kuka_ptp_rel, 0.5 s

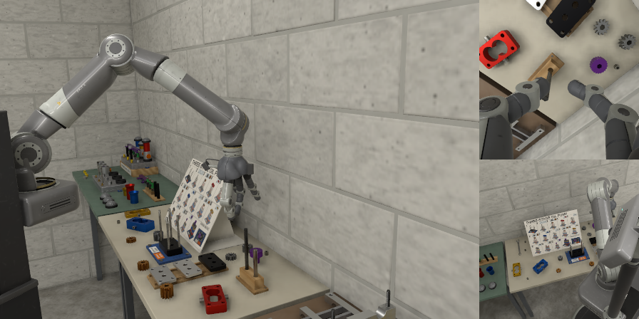R joints 34 42 -32 92 9 63 -97, 385 -495 219, -1 1 -100, 100 9 -1, 23, tips 0 -24 176, 30 123 158, 0 22 178, -30 123 158. Torso joints 868. Base. Camera -706 -1123 645, 86 47 -21, 48 -88 -3

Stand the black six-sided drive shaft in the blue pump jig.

PTP_REL {A1 3.85, A2 6.28, A3 -1.92, A4 -6.91, A5 3.31, A6 2.85, A7 2.70}
